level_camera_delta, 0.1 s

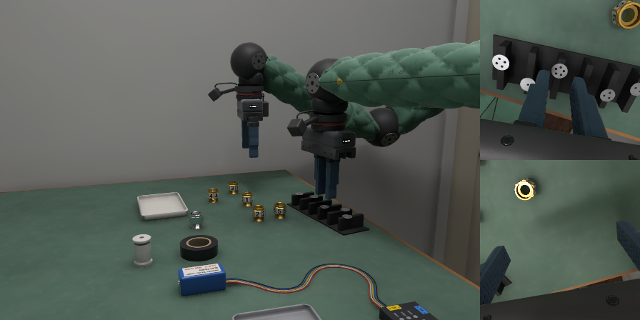R 22 188 1003, 0 100 0, -13 0 99, 110. L 165 232 775, 0 100 0, -41 0 91, 23. Camera 1113, 0 21 98, 100 1 0

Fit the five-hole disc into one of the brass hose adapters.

R500500500 L499501497500500500500
